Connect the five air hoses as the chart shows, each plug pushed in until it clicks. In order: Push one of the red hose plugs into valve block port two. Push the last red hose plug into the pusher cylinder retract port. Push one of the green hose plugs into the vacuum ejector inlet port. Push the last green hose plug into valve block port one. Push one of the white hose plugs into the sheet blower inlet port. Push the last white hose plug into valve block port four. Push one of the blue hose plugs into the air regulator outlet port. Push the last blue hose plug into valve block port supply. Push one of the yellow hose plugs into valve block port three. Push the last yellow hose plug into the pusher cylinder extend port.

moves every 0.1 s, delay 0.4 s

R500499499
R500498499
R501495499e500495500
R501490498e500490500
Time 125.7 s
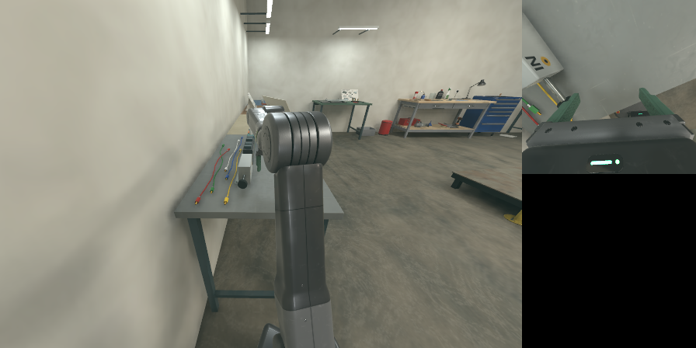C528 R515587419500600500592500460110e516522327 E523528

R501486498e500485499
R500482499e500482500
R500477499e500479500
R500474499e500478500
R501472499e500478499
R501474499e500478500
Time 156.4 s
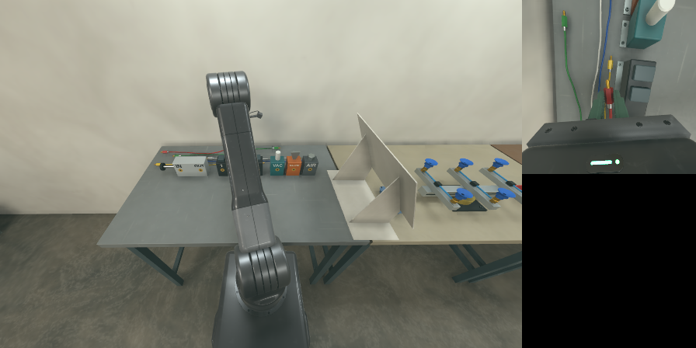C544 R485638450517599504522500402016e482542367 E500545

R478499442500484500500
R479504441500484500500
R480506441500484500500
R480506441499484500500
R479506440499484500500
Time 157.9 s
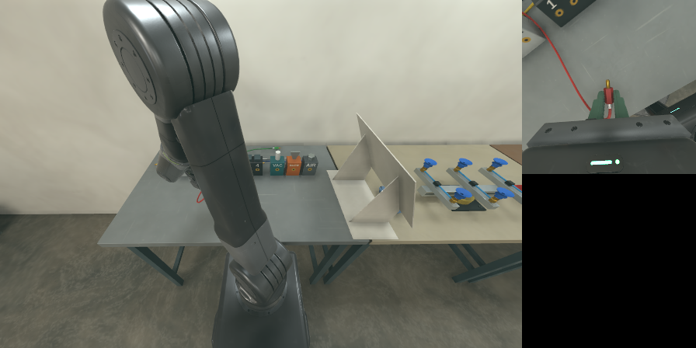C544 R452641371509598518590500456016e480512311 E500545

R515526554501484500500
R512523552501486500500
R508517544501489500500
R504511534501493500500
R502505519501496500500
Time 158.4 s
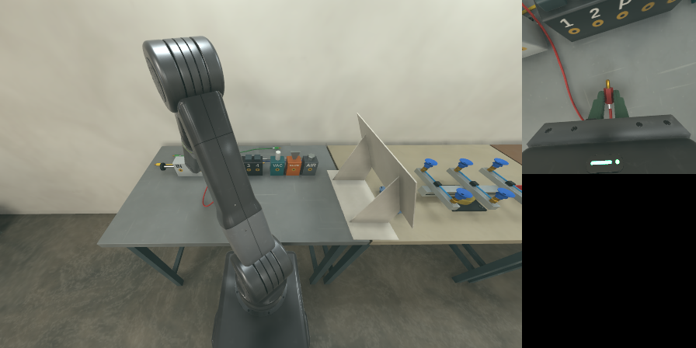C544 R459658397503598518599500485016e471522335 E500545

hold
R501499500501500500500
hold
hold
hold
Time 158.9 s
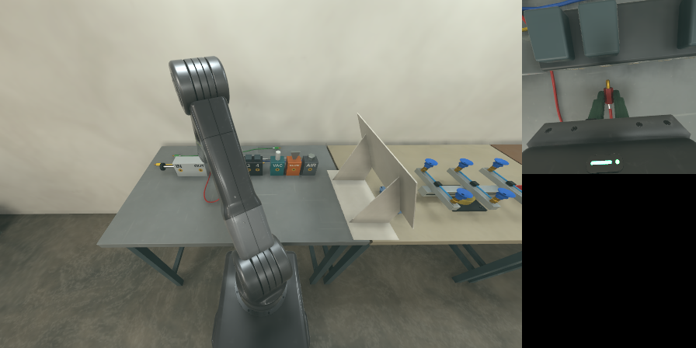C544 R462665414500598519600500500016e471531351 E500545

R500499499
R500499503
R501499510
R501500513
R501500509500499500500
R500499506
R501498506
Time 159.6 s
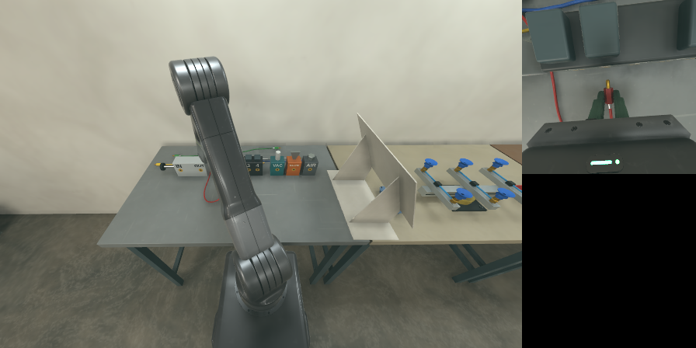C544 R462665415500598520600500500016e471532351 E500545

R501499509
R501499511
R500499512
R500500512
R500500511
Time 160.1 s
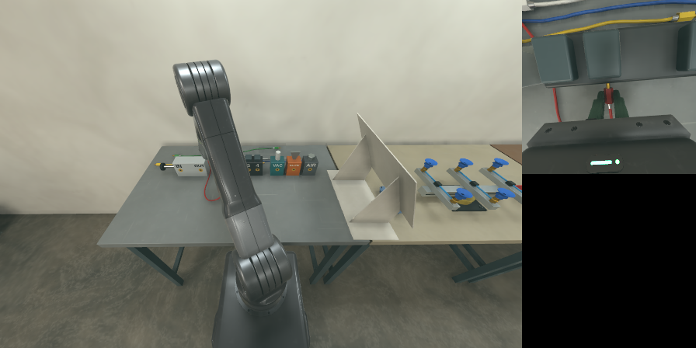C544 R462665420500598520600500501016e471534354 E500545

hold
R500499505
R500499499
R500499497
R501499496
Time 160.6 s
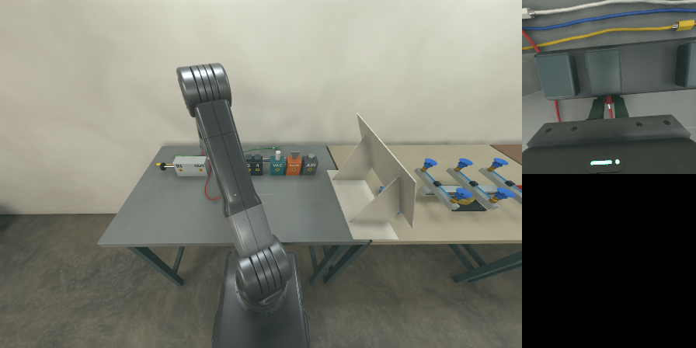C544 R462665424500598518600499500016e471535357 E500545

R501499497
hold
hold
R501499497499500500514
R501499497499500500510
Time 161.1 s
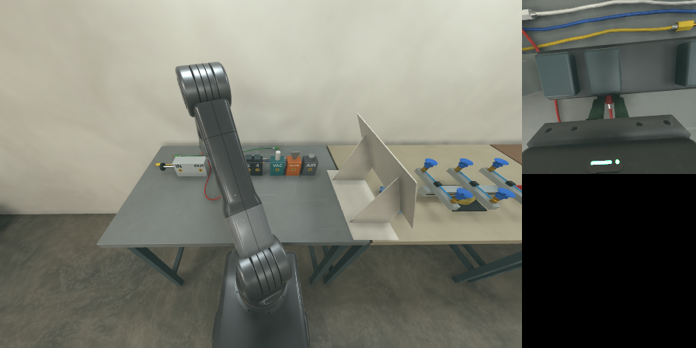C544 R462665423500598520600500501016e471535355 E500545

hold
hold
hold
hold
hold
hold
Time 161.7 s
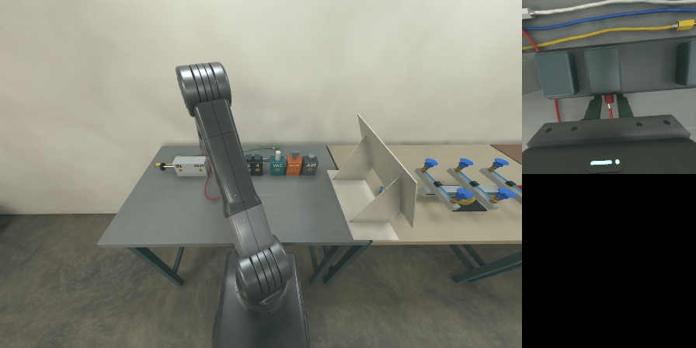C544 R462665423500598519600500501030e471535355 E500545

R500482495
R499464493
R496451499501496500500
R493449510501491500500
R489451523501489500500
R487456531501490501500
R484465539501490501500
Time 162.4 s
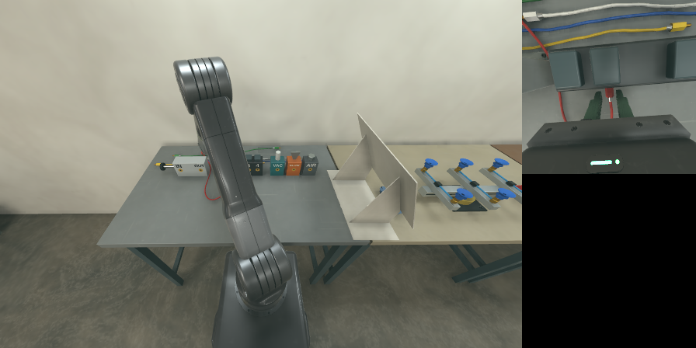C544 R462658421500598519600500500026e473530350 E500545

R482474545502490500500
R480485549502490500500
R480492551502489500500
R480496552501489501500
R479498551501490501500
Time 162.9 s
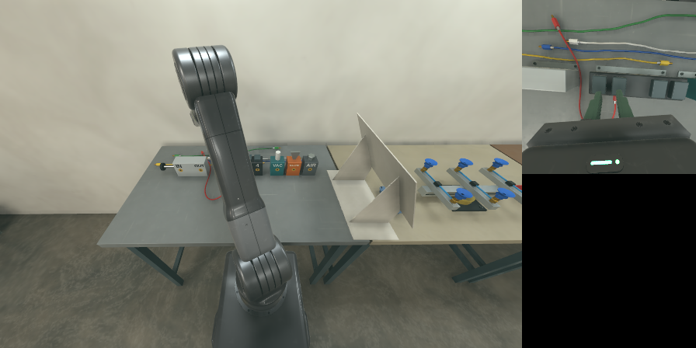C544 R456634435496598521598500518026e476527347 E500545

R479499550502490501500
R481499548502491501500
R484499541502492501500
R488499531502494501500
R494498517
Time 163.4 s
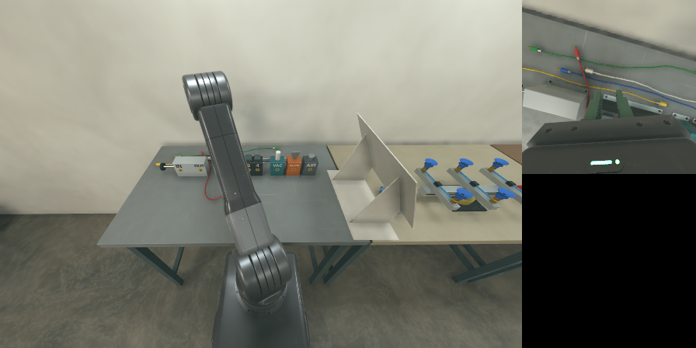C544 R444630465491597521592500538026e469548367 E500545

R499498505501499500500
hold
hold
B500501500
B500510501
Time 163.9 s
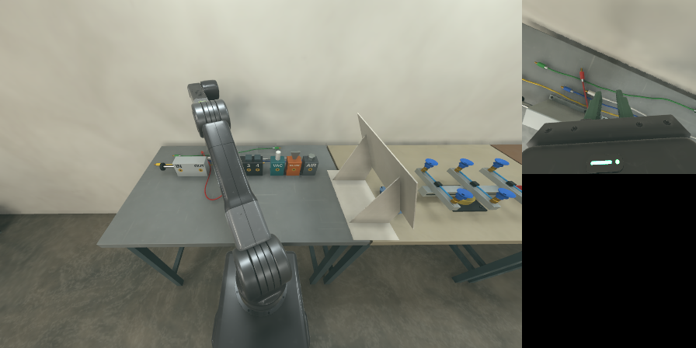C545 R437630481488597522588500548026e465564378 E500545

B500525501
B500539502
B500544502
B500540502
B500526501
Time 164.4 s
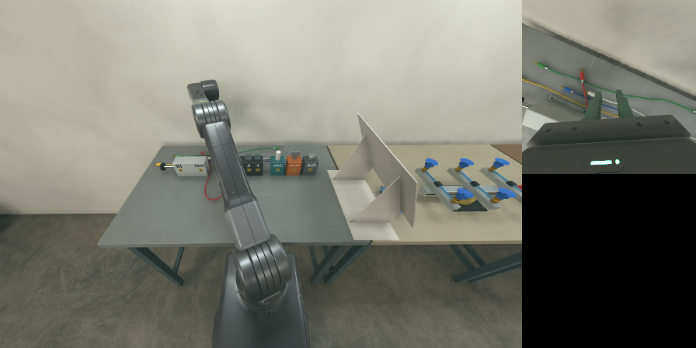C545 R437630481488597522588500548026e464564378 E500545

hold
hold
hold
hold
hold
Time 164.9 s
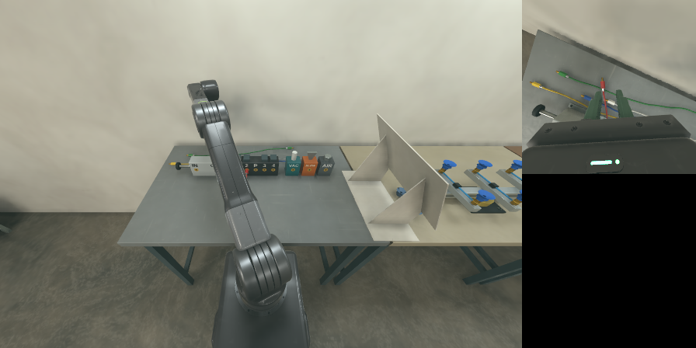C545 R438631481488597522588499548026e467564378 E500545

hold
hold
R498513497500500500496
R494528495
R492541494
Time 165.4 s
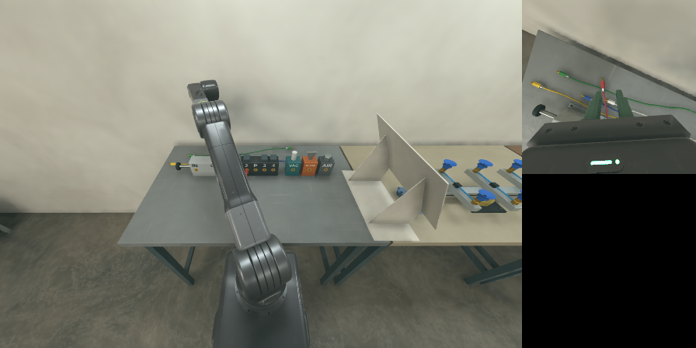C545 R437630481488597522588500548026e465564378 E500545

R492543495500501500500
R492542495
R493537495
R495529495
R497521497
